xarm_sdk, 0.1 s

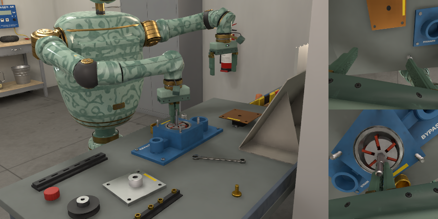R 459 52 83, 0 1 -100, -34 -94 -1, 4. L 420 362 212, 0 0 -100, -17 -99 0, 103. Base. Camera 1332 -673 491, -75 58 -31, 62 78 -4
right.set_servo_cartesian([459.4, 52.3, 82.9, -179.6, 0.4, -19.7])
right.set_gripper_position(29)
left.set_servo_cartesian([419.7, 361.8, 211.8, -179.9, 0.1, -9.6])
left.set_gripper_position(799)
base.move(0.0, 0.0, 0.0)

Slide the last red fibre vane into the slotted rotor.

right.set_servo_cartesian([459.9, 51.5, 82.4, -179.6, 0.4, -19.7])
right.set_gripper_position(106)
left.set_servo_cartesian([419.7, 361.6, 211.9, -179.8, 0.1, -9.6])
